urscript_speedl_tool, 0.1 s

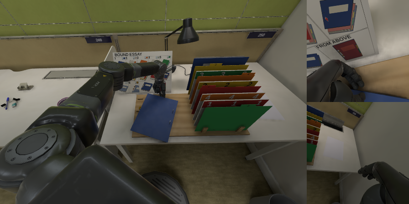R 595 125 -30, 0 100 0, 53 0 85, 96, tips 15 -12 123, 21 106 124, 4 106 125, -13 107 122, -28 104 102. L 60 584 555, 26 80 -54, 29 -60 -75, 11, tips 14 -34 124, 23 -58 125, 6 -62 125, -10 -43 59, -22 -40 54. Base. Head 32 48. Camera 628, -2 76 65, 100 2 0

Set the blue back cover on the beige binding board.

speedl(in_tool([0.000, 0.004, 0.001, 0.00, 0.00, 0.00]), a=5) # right
rq_move(0) # right
set_thumb([0.000, 0.000, 0.000]) # right
set_index([0.000, 0.000, 0.000]) # right
set_middle([0.000, 0.000, 0.000]) # right
set_ring([0.000, 0.000, 0.000]) # right
set_little([0.000, 0.000, 0.000]) # right
speedl(in_tool([0.004, 0.055, -0.089, 0.57, -0.08, 0.02]), a=5) # left
rq_move(222) # left
set_thumb([0.000, 0.000, 0.000]) # left
set_index([0.000, 0.000, 0.000]) # left
set_middle([0.000, 0.000, 0.000]) # left
set_ring([0.000, 0.000, 0.000]) # left
set_little([0.000, 0.000, 0.000]) # left
set_base([0.000, 0.000, 0.00])
set_head([0.00, 0.00])
